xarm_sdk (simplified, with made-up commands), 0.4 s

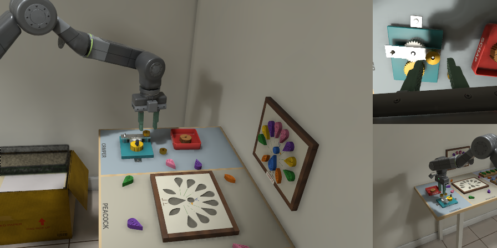R 637 359 81, 0 0 -100, 90 43 0, 40. Camera 771 -696 680, 0 88 -48, 99 5 10
arm.set_servo_cartesian([637.5, 358.8, 80.5, 179.8, 0.0, 115.5])
arm.set_gripper_position(307)

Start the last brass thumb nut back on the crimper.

arm.set_servo_cartesian([654.6, 347.7, 82.1, 180.0, -0.1, 167.8])
arm.set_gripper_position(330)
